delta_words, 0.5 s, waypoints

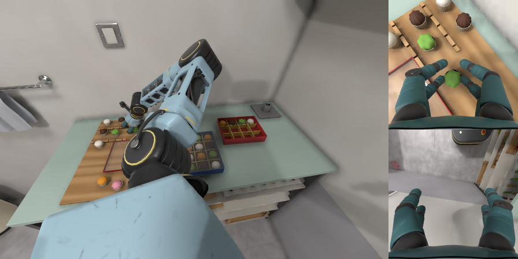R 476 315 -124, 0 100 0, -35 0 94, 112, tips 19 -66 131, 19 66 131, -19 66 131, -19 -66 131. L -321 506 540, -47 84 27, 50 0 87, 21, tips 19 19 130, 19 -17 129, -19 -24 131, -19 22 131. Base. Head 70 44. Camera 559, 0 70 72, 100 0 0

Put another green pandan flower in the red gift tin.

R right 0 tipaway 0 L right 52 up 63 cw 1 close 1t500500500i500501500m500507498r500492498 B500500500 E499500
